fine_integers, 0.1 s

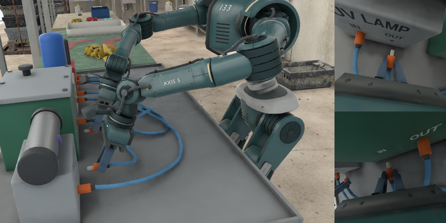R 574 137 57, 43 34 -84, -1 -93 -37, 18. L 572 365 55, 44 -2 -90, 0 -100 2, 18. Base. Camera 579 1172 518, -20 -90 -38, -97 24 -4
57402,13728,5693,-26970,1267,-6117,1812,57154,36524,5546,30409,62,7038,1793,0,0,0

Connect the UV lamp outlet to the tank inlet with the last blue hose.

58665,13162,5537,-26946,1351,-6125,0,58408,37106,5461,30435,-7,7018,11,2,0,0
